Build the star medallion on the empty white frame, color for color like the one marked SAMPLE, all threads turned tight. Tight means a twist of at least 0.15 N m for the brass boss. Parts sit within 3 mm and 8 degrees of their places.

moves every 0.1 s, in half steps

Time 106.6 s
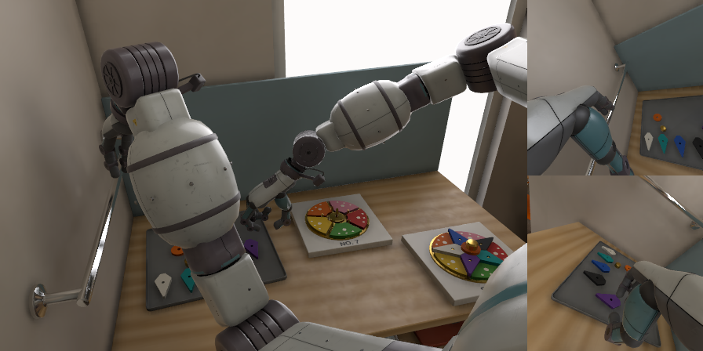C530 R492662461496600500401496484019t524530635i525586635m509554593e618557463 L436588411500600501574501433119t521514652i530370654m506370654e492627342

R450530490499476502500
R464534493499482502500i500501500e458538495
R476532496500488500500e465528496
R486520498
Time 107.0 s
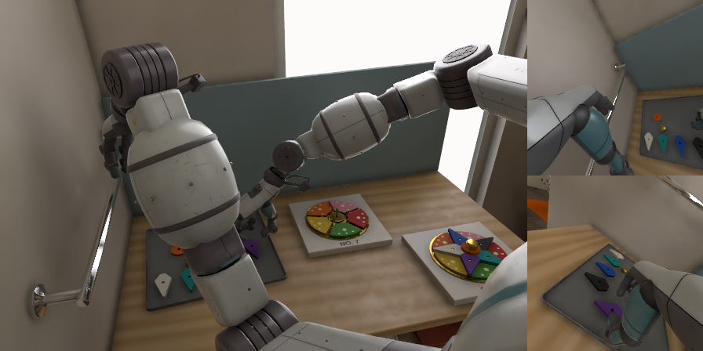C530 R482668459497600499406496467023t524528633i525589635m509554593e609565462 L436588411500600501574501433119t521514652i530370654m506370654e492627342

hold
hold
hold
hold
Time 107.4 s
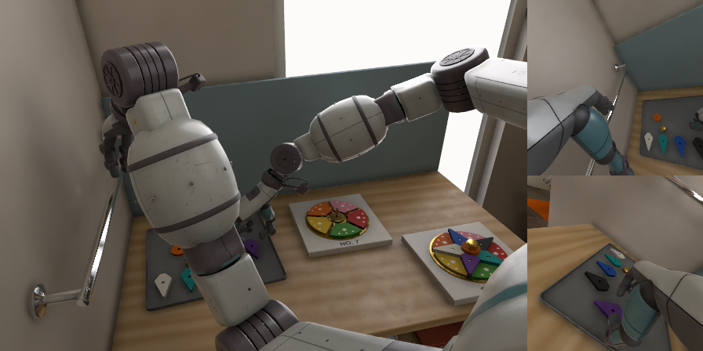C530 R482669459497600499406496467023t524528633i525589635m509554593e608566462 L436588411500600501574501433119t521514652i530370654m506370654e492627342

R500502500
hold
hold
R498512499500498500500
R496532498
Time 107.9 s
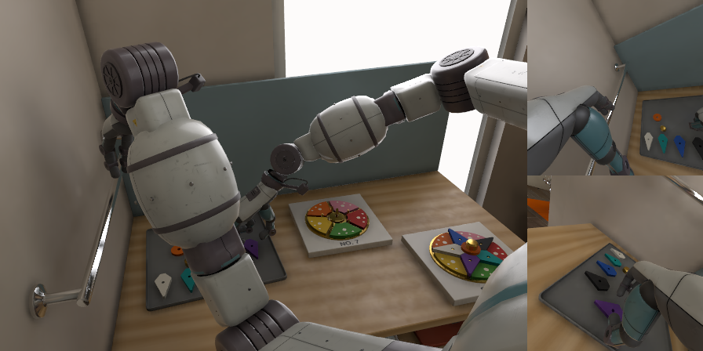C530 R481670459497600499406496467023t524528633i525589635m509554593e607567462 L436588411500600501574501433119t521514652i530370654m506370654e492627342

R496544498
R497540501
R497524501
hold
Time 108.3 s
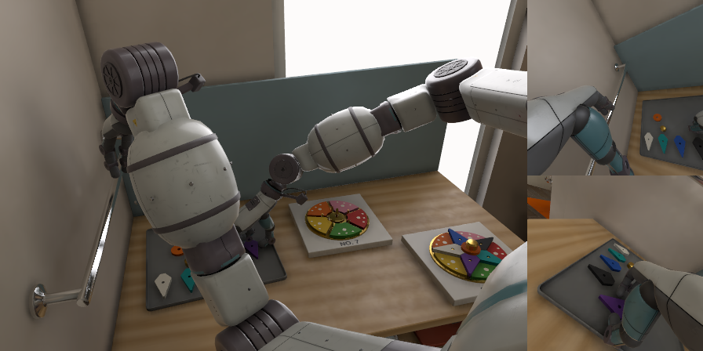C530 R481677459497600499406497466024t524528633i525589635m509554593e605572461 L436588411500600501574501433119t521514652i530370654m506370654e492627342

hold
hold
hold
R500504500
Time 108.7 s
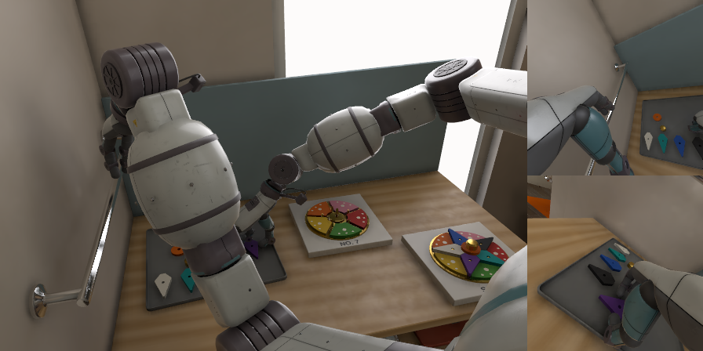C530 R481677459498600499406497466024t524528633i525589635m509554593e605572461 L436589411500600501574501433119t521514652i530370654m506370654e493627342

Rt501499500
hold
hold
Rt500504500i500497500
Rt500505500i500495500
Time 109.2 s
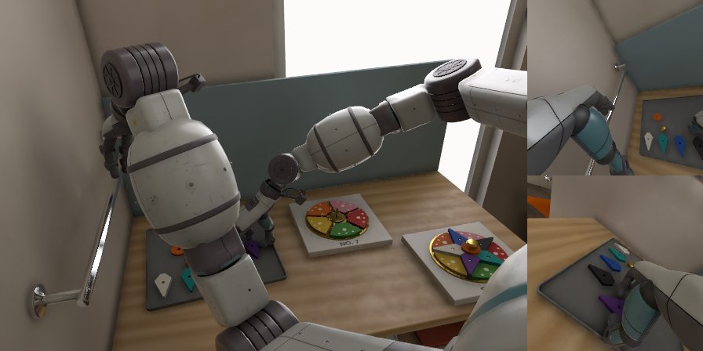C530 R481677459498600499406497466024t524527633i525588635m509554593e605571461 L436589411500600501574501433119t521514652i530370654m506370654e492627342

hold
Rt500503500i500495500
Rt500502500i500495500
R502502501t500499500i500499500
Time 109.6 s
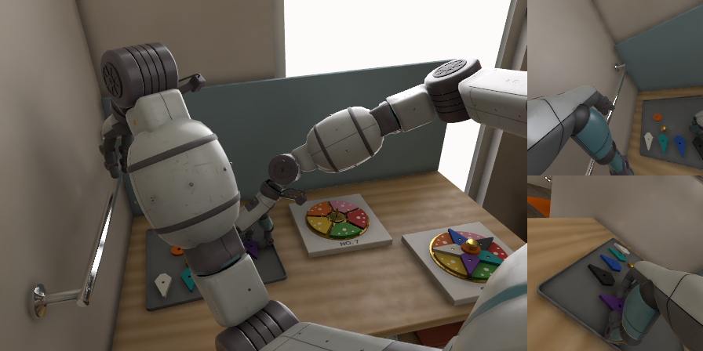C530 R481678458497600499406497466016t524532633i526583635m509554593e605572461 L436589411500600501574501433119t521514652i530370654m506370654e492627342

Ri500499499m500500499
Rm500500497
Rt500501500i500498500m500499496
Rm500500496
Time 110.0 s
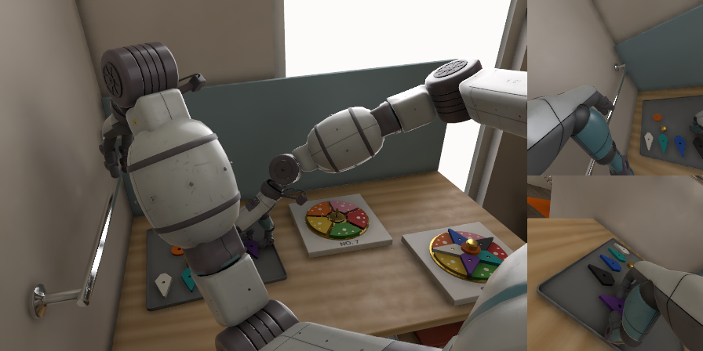C530 R481678459497600499406497466016t524532633i526582635m509554590e605572461 L436588411500600501574501433119t521514652i530370654m506370654e492627342

Rm500500497
Ri500497499
Rm500500499
Rt501501499m500500499
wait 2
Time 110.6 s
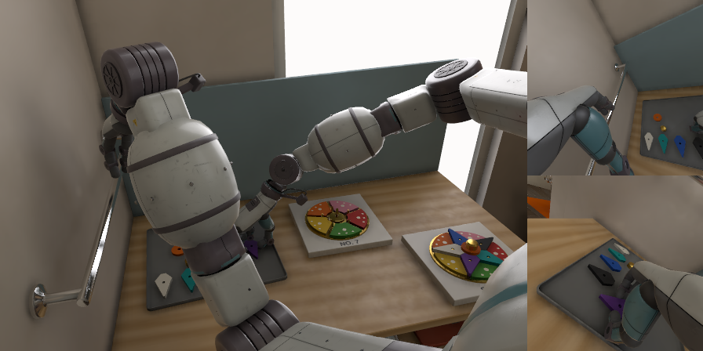C530 R481678459497600499406496466016t525532633i526582635m509554586e605572461 L436588411500600501574501433119t521514652i530370654m506370654e492627342

R500502500
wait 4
R500498500
R500494500
R500488500
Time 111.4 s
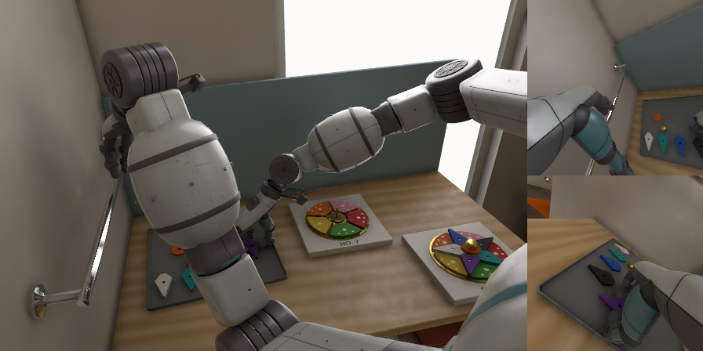C530 R481677459497600499406497466016t525532633i526582635m509554586e606572461 L436589411500600501574501433119t521514652i530370654m506370654e492627342

R498482499e501484503
R498462499e505472504
R502440501500502500500e515460506
R524422506500508500500e540442508
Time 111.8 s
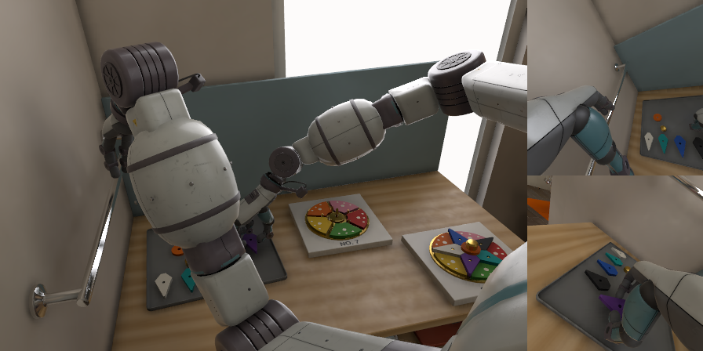C530 R481670459496600499406496467015t525532633i526582635m509554586e607567462 L436588411500600501574501433119t521514652i530370654m506370654e492627342

R550424510500518500500e561432509
R581448519500532500500e585430505
R602478521500542500500e594438499
R612498523498544499500e599452492
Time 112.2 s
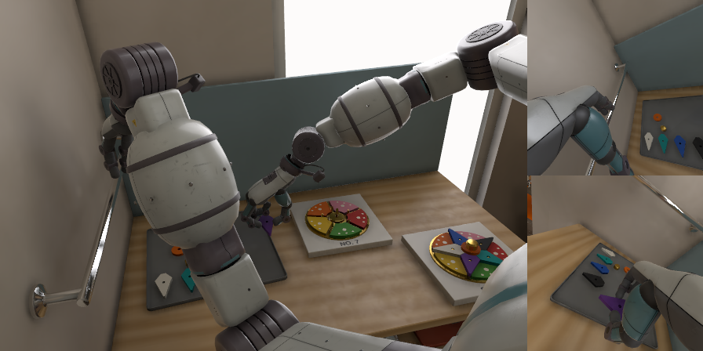C530 R495659462496600500401496486015t525532633i526582635m509554586e623553463 L436589411500600501574500433119t521514652i530370654m506370654e492627342

R610500523498544499500e606474486
R611502521498544499500e622514478
R612504522500546500500e630536470
R613498526500546500500
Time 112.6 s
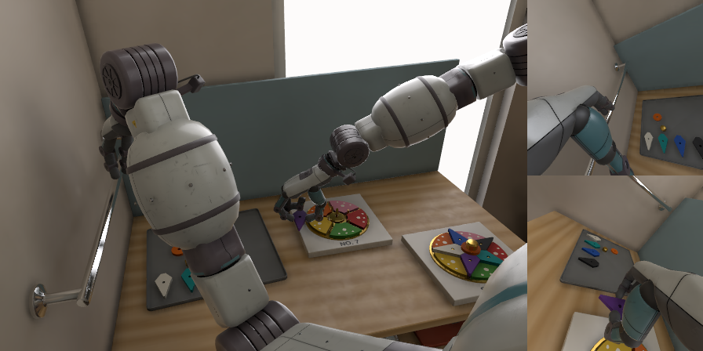C530 R515660466496600500401496513015t525532633i526582635m509554586e647553459 L436589411500600500574500433119t521514652i530370654m506370654e493627342

R611500525500546500500t499501500
R590516519501536498500
R563532511501526498500
R530528506501514498500
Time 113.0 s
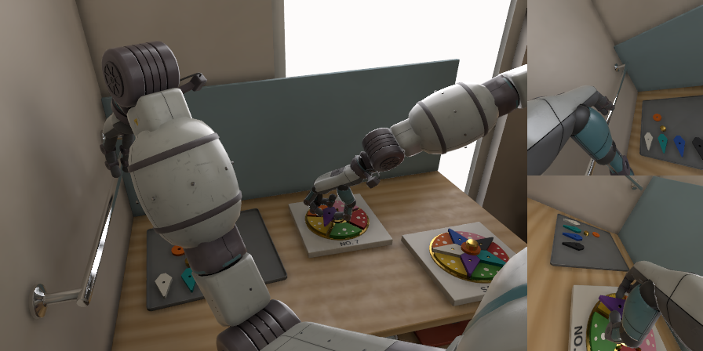C530 R536661471496600501409496541015t524532633i526582635m509554586e665557452 L436588411500600501574501433119t521514652i530370654m506370654e493627342

R511514505
hold
hold
hold
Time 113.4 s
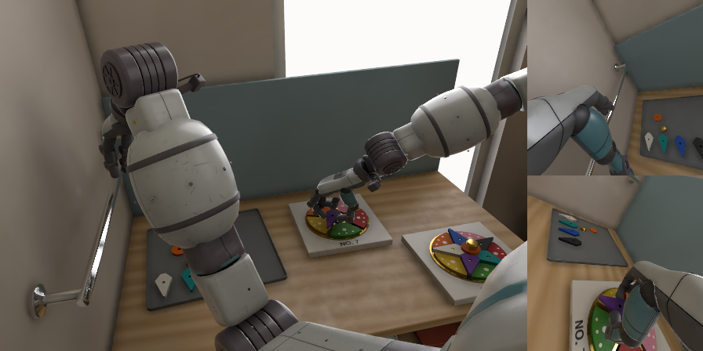C530 R538664471497600502411496545015t524532633i526582635m509554586e666558452 L436589411500600501574501433119t521514652i530370654m506370654e492627342

hold
R503506499500502500500
R504512500
R505514498500502500500
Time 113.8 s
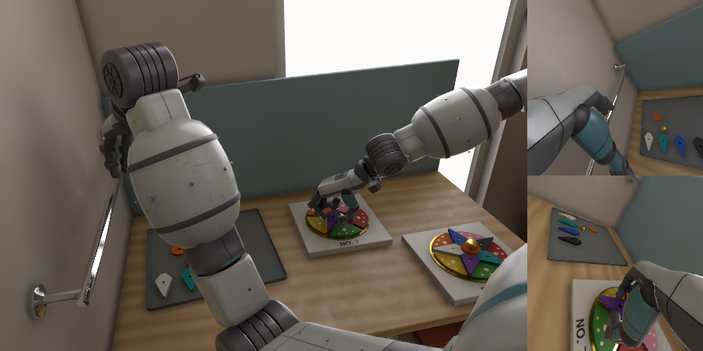C530 R539664471497600502411496545015t524532633i526582635m509554586e666558452 L436588411500600501574501433119t521514652i530370654m506370654e492627342

R503510499
R500506500
R500504500
hold
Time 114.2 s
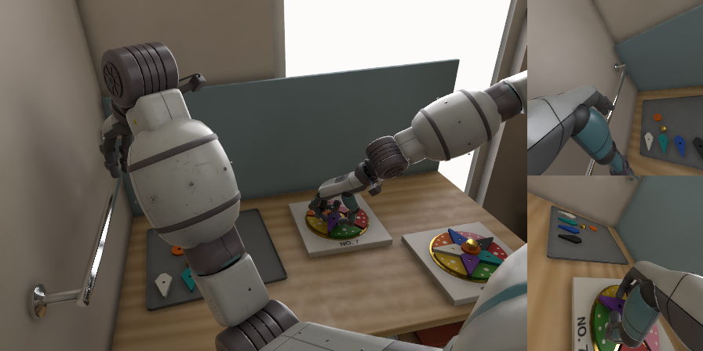C530 R539666471497600502411496546015t524532633i526582635m509554586e666559452 L436588411500600501574501433119t521514652i530370654m506370654e492627342

R500502500
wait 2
R500502500
R499502502500498500500
R498504504
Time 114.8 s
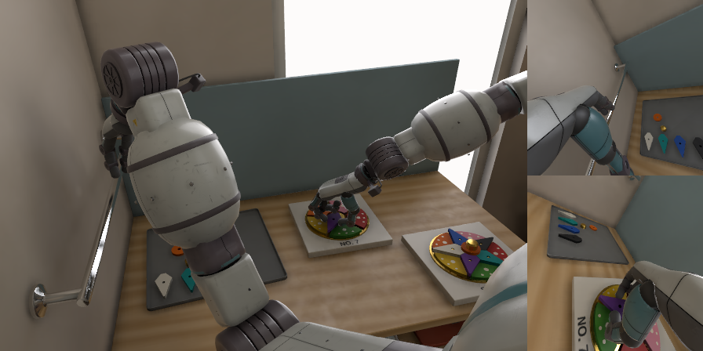C530 R539667471497600502411496546015t524532633i526582635m509554586e666559452 L436588411500600501574501433119t521514652i530370654m506370654e492627342

R498504504
R498504504
R498504504
R499504502
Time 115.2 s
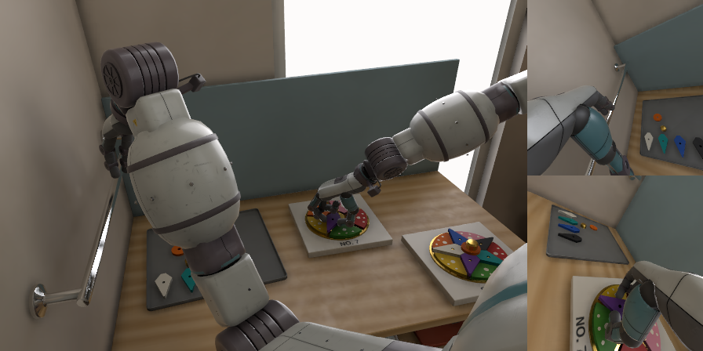C530 R539668472497600502411496545015t524532633i526582635m509554586e665559452 L436589411500600501574501433119t521514652i530370654m506370654e492627342

R500504500
R498506499
R501508498
R501510498
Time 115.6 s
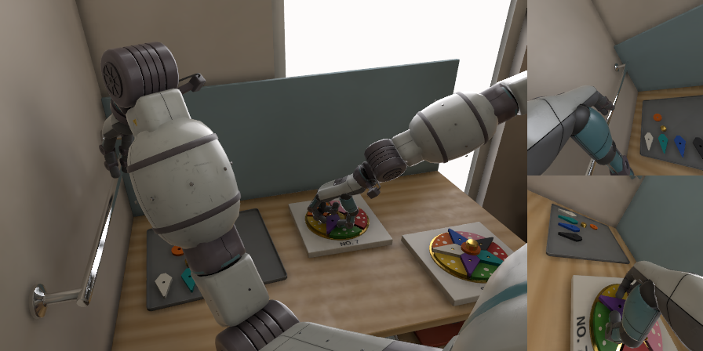C530 R539669472497600502411496545015t524532633i526582635m509554586e664560452 L436588411500600501574501433119t521514652i530370654m506370654e492627342

R500510500
R500508500
R500504500
hold
hold
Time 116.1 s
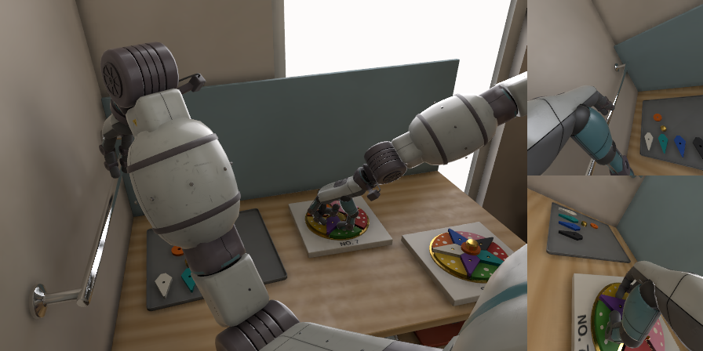C530 R539670472497600502411496545015t524533633i526582635m509554586e664560452 L436589411500600501574501433119t521514652i530370654m506370654e492627342

Ri500499500
Rt500500501i500499500
Rt500499500i500501500
hold
Rt500498500i500502500
Rt500498500
Rt500493501i499506500
Ri499507500m500500503
Rt500494500i499507500m500500505
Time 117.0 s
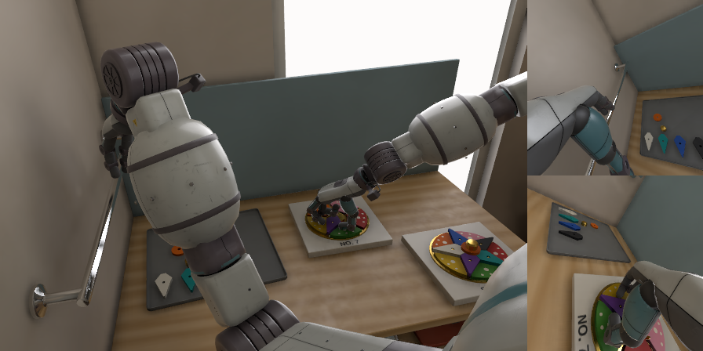C530 R539670472497600502411496545024t524527633i525588635m509554587e664560452 L436588411500600501574501433119t521514652i530370654m506370654e492627342

Ri500502500m500500505
Ri500499500
R500500500m500500502
R500482500t500500501
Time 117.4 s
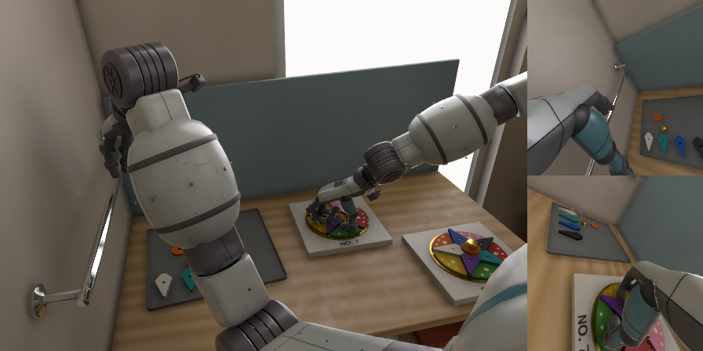C530 R539670472497600502411496545027t524524633i525590635m509554592e664560452 L436589411500600501574501433119t521514652i530370654m506370654e492627342

R500450500i500499500
R478434491500492500500t500502500e504474500
R444442472500482500500t500503500e465478516
R406468456500472500500e423484533
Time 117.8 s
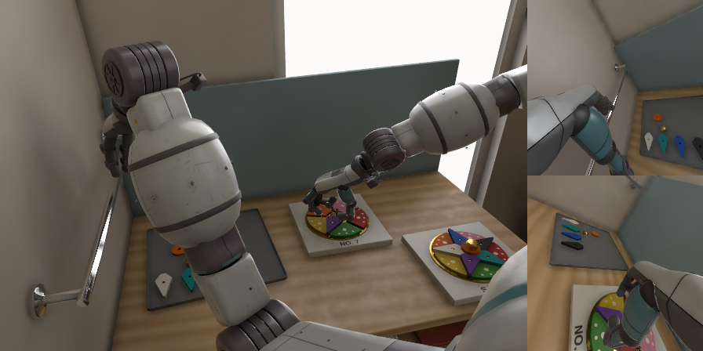C530 R536661471496600502409496542026t524525633i525589635m509554593e663556453 L436588411500600501574501433119t521514652i530370654m506370654e493627342

R384494446498464499500e396492541
R374510442498460499500e376492541
R375512441500460500500e368490535
R377510441500462500500e362486528
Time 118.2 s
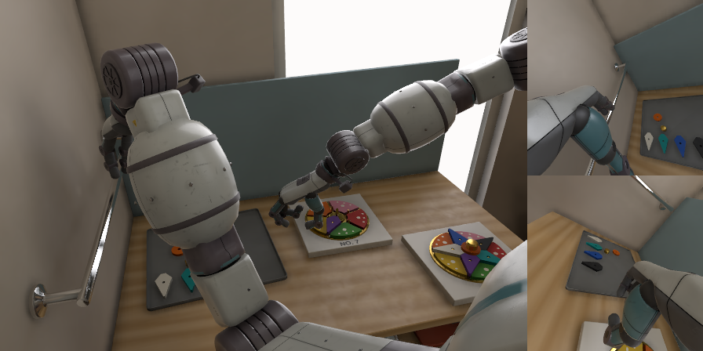C530 R513660459497600500402497518024t524527634i525589635m509554593e639555461 L436589411500600500574500433119t521514652i530370654m506370654e492627342

R378510440500462500500e355484519
R378514440499462502500e352484511
R375514441499460502500e354492501
R394528448500466500500e374512494
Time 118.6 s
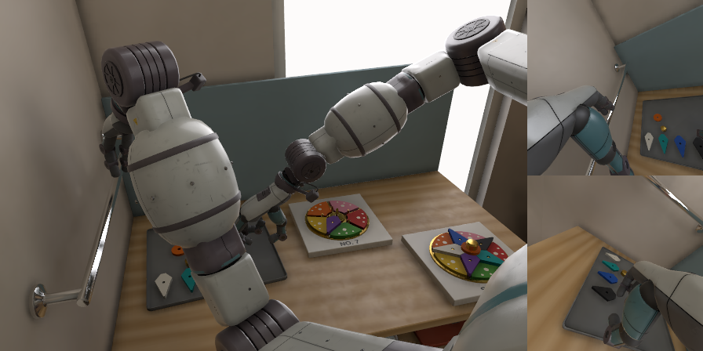C530 R485663445497600499401497487024t524527634i525589635m509554593e609552463 L436588411500600500574501433119t521514652i530370654m506370654e492627342

R422542463499476502500e411534490
R461542479499486502500
R488526493
hold
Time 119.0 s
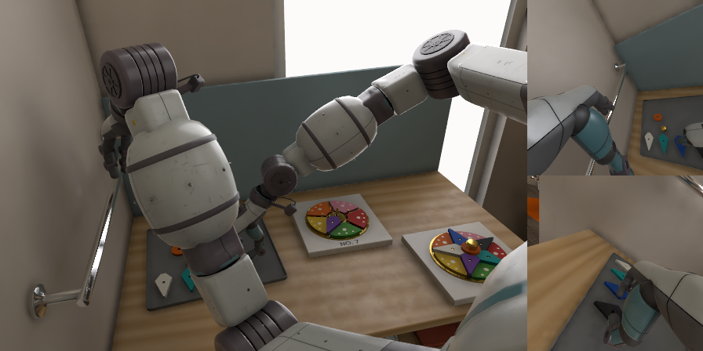C530 R473670440497600499403497475024t524527634i525589635m509554593e596557461 L436589411500600500574500433119t521514652i530370654m506370654e492627342

hold
hold
hold
hold
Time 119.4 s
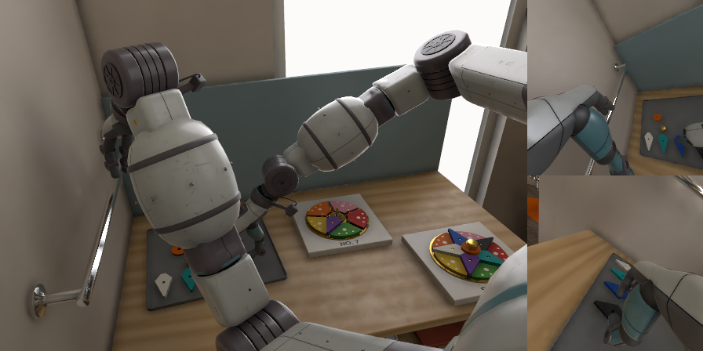C530 R474670440496600499403496475024t524527634i525589635m509554593e596558461 L436589411500600501574501433119t521514652i530370654m506370654e493627342

R504522502
R506540500500502500500
R507546499
R502532501
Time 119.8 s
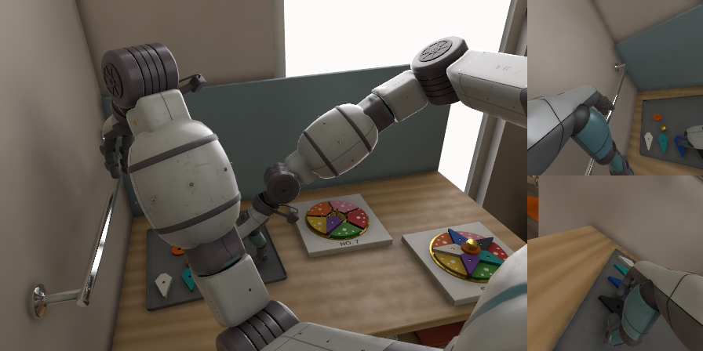C530 R475675440497600499403496476024t524527634i525589635m509554593e596561461 L436589411500600500574500433119t521514652i530370654m506370654e493627342

R499518502
hold
hold
hold
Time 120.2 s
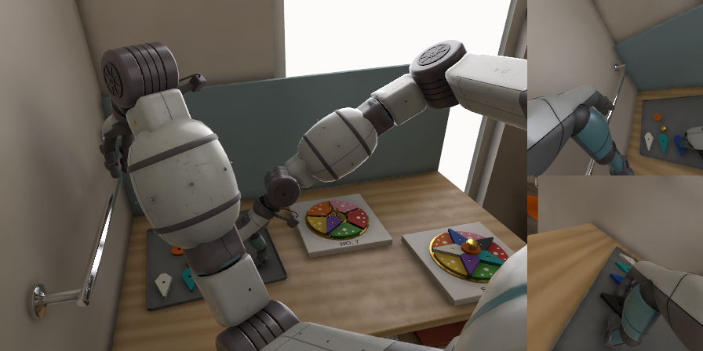C530 R475678440497600499403496476024t524527633i525589635m509554593e595562461 L436589411500600501574501433119t521514652i530370654m506370654e493627342

R500504500
R500506500
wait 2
Rt500503500i500497500
Rt500504500i500495500
hold
Rt500503501i500496501
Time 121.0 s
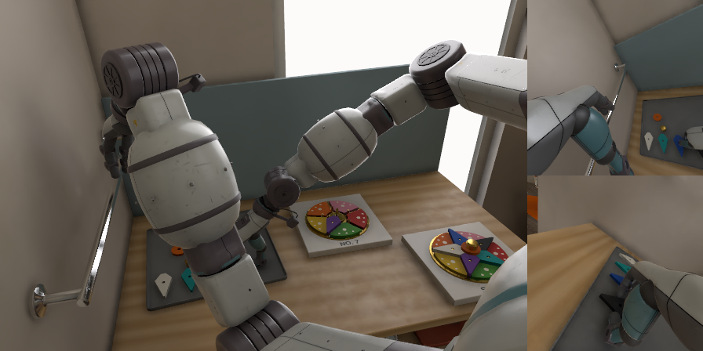C530 R475678440497600499403496476019t524530633i525584635m509554593e595563461 L436589411500600501574501433119t521514652i530370654m506370654e493627342

Rt500503501i500496501
Ri500496500
Rt500499500i500499500
Rt500500499i500499499m500500498
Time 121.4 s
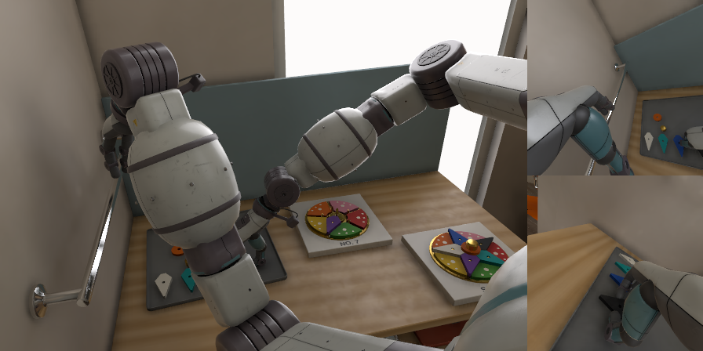C530 R474678440496600499403496476016t524532633i526582635m509554593e595563461 L436589411500600501574501433119t521514652i530370654m506370654e493627342

R501504498m500500497
R501498498t500501500i500498500m500500496
R501492498m500500496e497488501
R500488500
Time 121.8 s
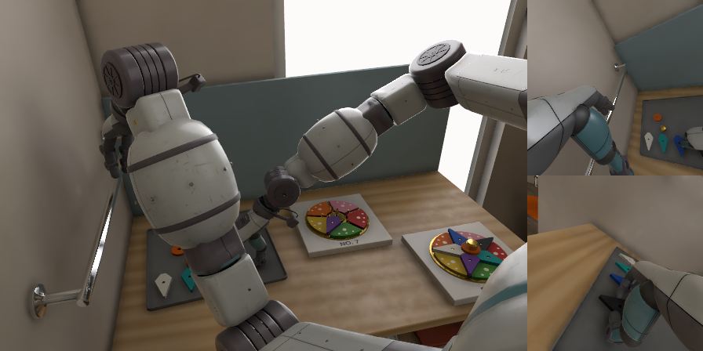C530 R475678440497600499403496476016t524532633i526582635m509554588e595562461 L436589411500600501574501433119t521514652i530370654m506370654e492627342

R499472502
R500452500
R508430506500494500500
R526418515500482500500
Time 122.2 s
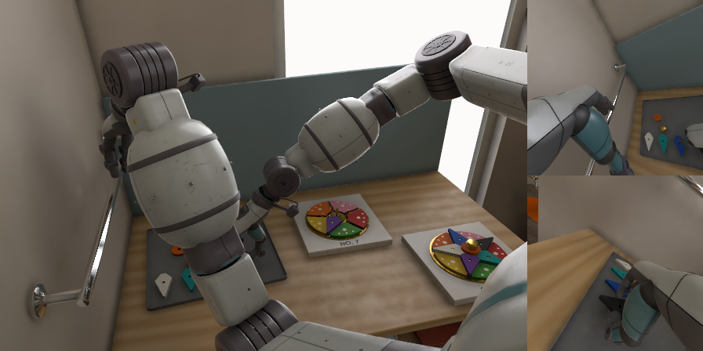C530 R475668440496600499403496475016t524532633i526582635m509554587e598557462 L436588411500600501574501433119t521514652i530370654m506370654e492627342

R549434527500470500500
R565464536498458499500e584556501
R576492545498450499500e578580494
R588502555498444499500
